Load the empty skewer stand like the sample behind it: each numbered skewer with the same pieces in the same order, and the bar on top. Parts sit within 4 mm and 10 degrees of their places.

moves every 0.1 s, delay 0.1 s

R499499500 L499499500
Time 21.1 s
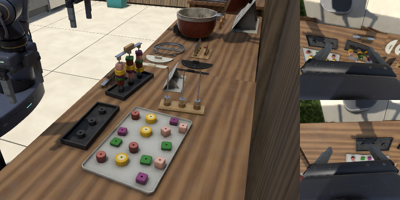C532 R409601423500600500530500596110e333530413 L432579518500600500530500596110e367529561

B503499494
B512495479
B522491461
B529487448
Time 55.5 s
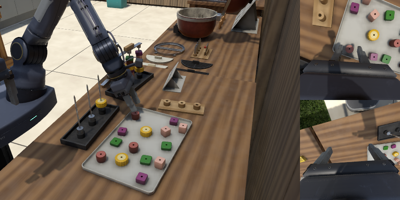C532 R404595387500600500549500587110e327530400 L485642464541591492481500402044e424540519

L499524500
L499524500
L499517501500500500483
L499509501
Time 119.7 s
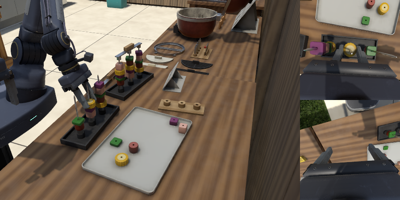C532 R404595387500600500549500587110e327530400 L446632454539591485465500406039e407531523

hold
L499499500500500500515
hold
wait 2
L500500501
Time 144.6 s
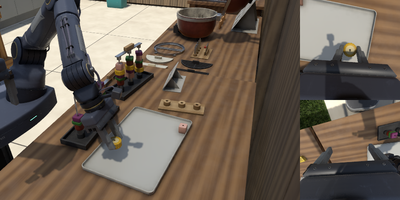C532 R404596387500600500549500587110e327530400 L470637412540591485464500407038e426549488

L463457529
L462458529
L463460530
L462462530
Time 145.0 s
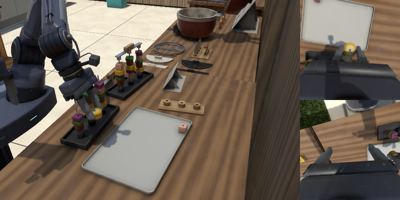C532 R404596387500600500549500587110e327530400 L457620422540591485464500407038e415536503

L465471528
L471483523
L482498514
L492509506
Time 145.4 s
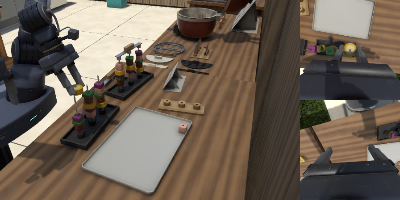C532 R404595387500600500549500587110e327530400 L441606435540591485464500407038e405530518

L497509502
hold
hold
hold
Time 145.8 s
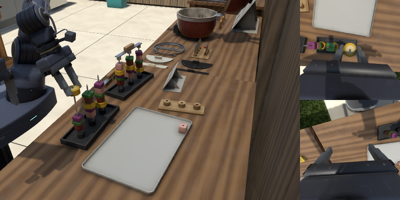C532 R404596387500600500549500587110e327530400 L439609436539591485464500407038e405530518

L500501500
L500503500
L500509500
L499516500
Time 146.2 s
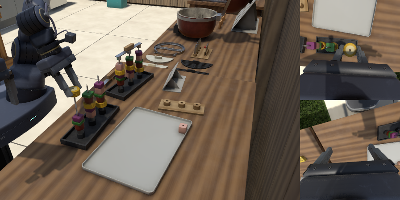C532 R404595387500600500549500587110e327530400 L439610436539591485464500407038e405530518

L499524501
L499529501
L500533501
L499532501
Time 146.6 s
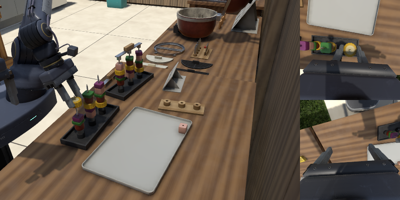C532 R404595387500600500549500587110e327530400 L439619436539591485464500407038e407531514

L499523501
L499512500
L499504501
L499501501
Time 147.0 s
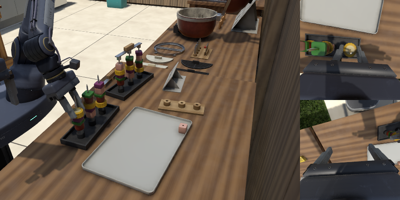C532 R404595387500600500549500587110e327530400 L439630436539591485464500407038e410532509

hold
hold
L500499501500500500515
hold
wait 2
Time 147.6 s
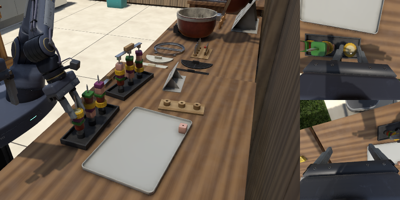C532 R404595387500600500549500587110e327530400 L439630436539591485464500407043e410532509

hold
hold
L501492501
L504478501
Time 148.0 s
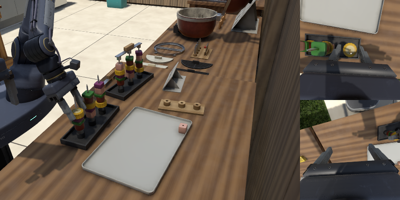C532 R404596387500600500549500587110e327530400 L439630436539591485464500407053e410532509

L517471502
L537475504499499500500
L554488506
L562500507500498500500
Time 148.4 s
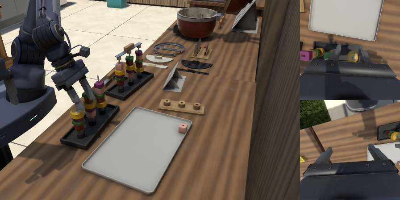C532 R404595387500600500549500587110e327530400 L451620437539591485465500406053e410532514

L564508506500498500487
L564513506
L564516507500499499500
L563516507500498499500
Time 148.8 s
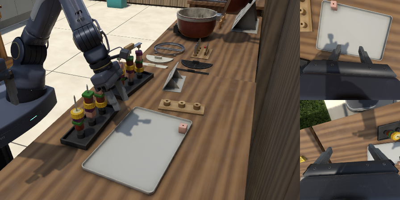C532 R404596387500600500549500587110e327530400 L479624439539591486467500406053e420538512

L563517506
L563518506500499499500
L563519506500498499500
L560519505
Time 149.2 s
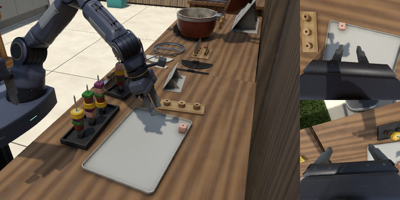C532 R404596387500600500549500587110e327530400 L506632442539591488469500405040e434550507

L553518505499499499500
L539515504499499499500
L523510502
L509505500
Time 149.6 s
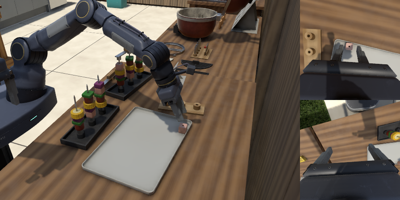C532 R404595387500600500549500587110e327530400 L527639444540591488471500404040e445566502

hold
hold
hold
hold
hold
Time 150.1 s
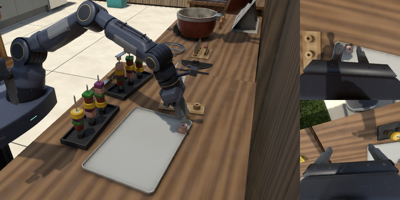C532 R404595387500600500549500587110e327530400 L528640443540591488471500404040e446569501

L499498499
hold
hold
hold
L499513501500501500500
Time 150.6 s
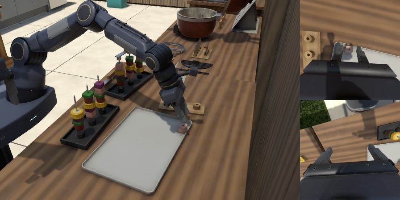C532 R404595387500600500549500587110e327530400 L528640443540591488471500404040e446569500

L499525501500502500500
L499527501
L500518500
L499509501
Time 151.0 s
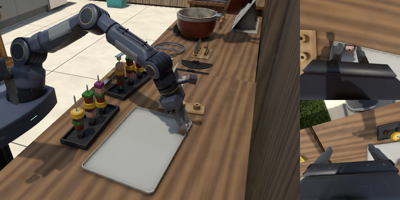C532 R404596387500600500549500587110e327530400 L528648443540591487470500405040e448572500

hold
hold
hold
L500499500500500500485
hold
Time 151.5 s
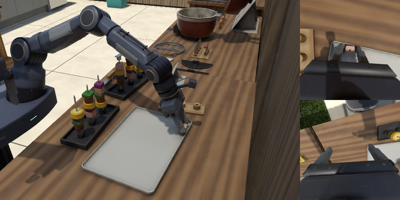C532 R404595387500600500549500587110e327530400 L528650443540591487470500405040e448573500

L499499500
hold
hold
hold
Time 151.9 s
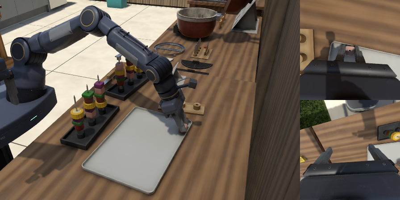C532 R404595387500600500549500587110e327530400 L528650443540591487470500405027e448573500

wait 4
L499499501
hold
hold
L494485500
L485471500
L468462498500501500500
L454463496
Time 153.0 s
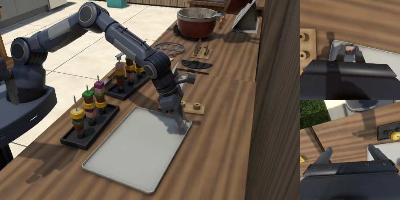C532 R404596387500600500549500587110e327530400 L527646443540591487470500405027e446568501

L446464495500501500500
L442467495500501500500
L442470495
L441471494500501501500
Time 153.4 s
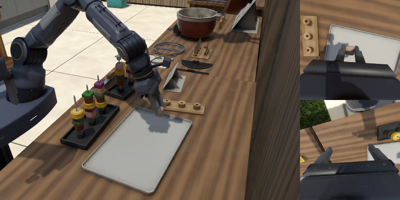C532 R404595387500600500549500587110e327530400 L504630441540590486468500405027e434550507

L441473495
L439472495500501500500
L439472494500502500500
L438473494
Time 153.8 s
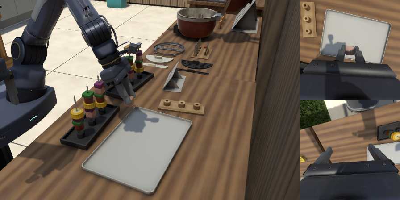C532 R404595387500600500549500587110e327530400 L479618439540590486467500406027e420538513

L439475495501501501500
L439476494
L446482495500501501500
L452487496
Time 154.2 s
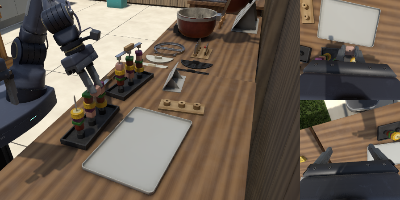C532 R404595387500600500549500587110e327530400 L454607437540591485465500406027e409531518

L471498498
L486507499
L496508500
hold
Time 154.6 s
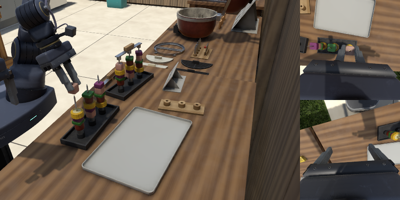C532 R404595387500600500549500587110e327530400 L440605436539591485465500406027e405530519

hold
L499499501
L499500501
L500507501
L500517501
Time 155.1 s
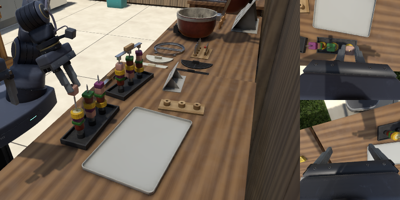C532 R404595387500600500549500587110e327530400 L439606436539591485465500407027e405530519

L500530501
L499538501
L499530501
L499515501
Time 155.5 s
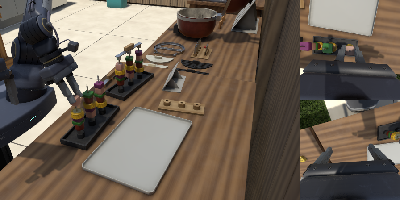C532 R404595387500600500549500587110e327530400 L440616436539591485465500406027e407531515

L499505501
hold
hold
hold
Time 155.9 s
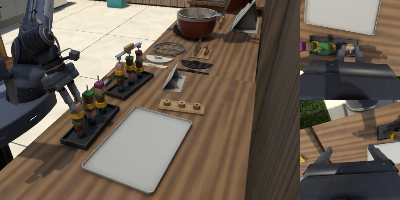C532 R404595387500600500549500587110e327530400 L440623436539591485465500407027e408531513

L499499501500500499512
hold
hold
hold
hold
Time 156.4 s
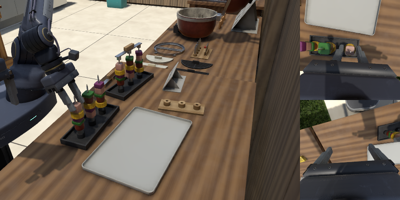C532 R404595387500600500549500587110e327530400 L440622436540591485464500407039e408531513

hold
L500490501
L500474503
L501460511500496500500
L502453524500490500500
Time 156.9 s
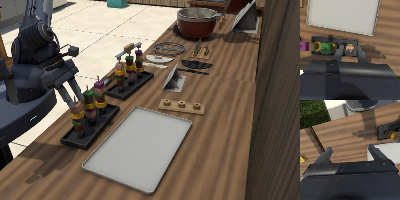C532 R404596386500600500549500587110e327530400 L440618436540591485465500406039e407531515

L505463540500483500500
L507485556500477500500
L508503566500473500500
L508514568500472500500
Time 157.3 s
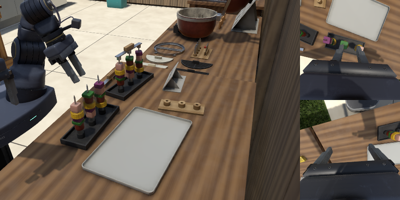C532 R404596387500600500549500587110e327530400 L442604452542591494487500401039e399528529

L507519566501473500493
L507520566501473500500
L506519566500472500500
L506519566500472500500
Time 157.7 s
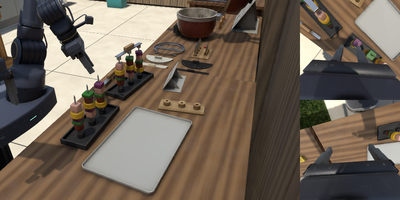C532 R404595387500600500549500587110e327530400 L446611481541591511527500404033e391529540

L506520565501473500500
L505520566501473500500
L505519565501473500500
L505520566500472500500
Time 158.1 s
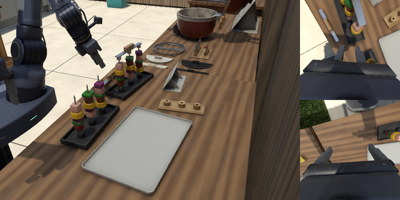C532 R404596387500600500549500587110e327530400 L449620509533591527563500423032e385529546

L505522564500473500500
L504526560500475500500
L503528548501480500500
L502527530501488500500
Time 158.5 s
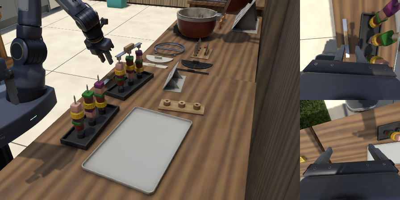C532 R404595387500600500549500587110e327530400 L451630536519591537589500454032e385529545

L501519514500494499500
L500508504
L499501500
hold
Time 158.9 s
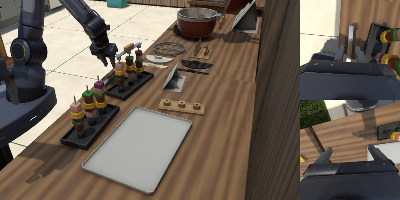C532 R404595387500600500549500587110e327530400 L452638544515591539594500465032e392529542

hold
hold
hold
L500500500
hold
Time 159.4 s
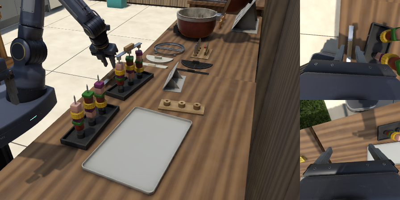C532 R404595387500600500549500587110e327530400 L452638544515591539593500464032e392529542

L500499500
hold
hold
L499507500
L499515500
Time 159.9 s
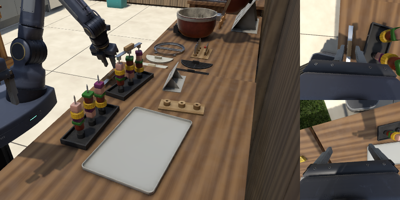C532 R404595387500600500549500587110e327530400 L453638544515591539593500464032e392529542

L499520500
L499521500500501500477
L499517500
L499510500500500500500
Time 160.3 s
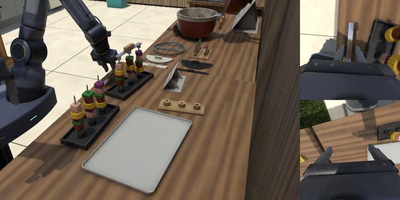C532 R404596387500600500549500587110e327530400 L453646544515591539593500464032e399530539

hold
hold
L499500500
hold
hold
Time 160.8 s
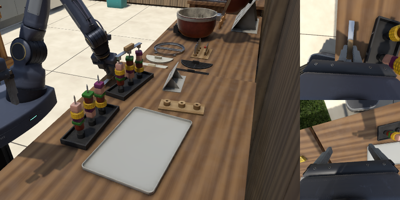C532 R404595387500600500549500587110e327530400 L453649544515591539593500464016e402531538

hold
L496489494
L492477485
L485471469
L479470455
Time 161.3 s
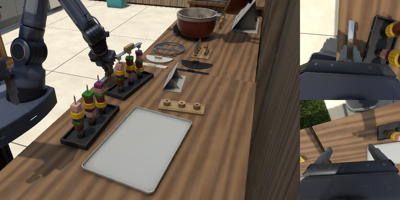C532 R404595387500600500549500587110e327530400 L450643539515591539593500464016e397530539

L477470447
L479471446
L483471445
L486471443
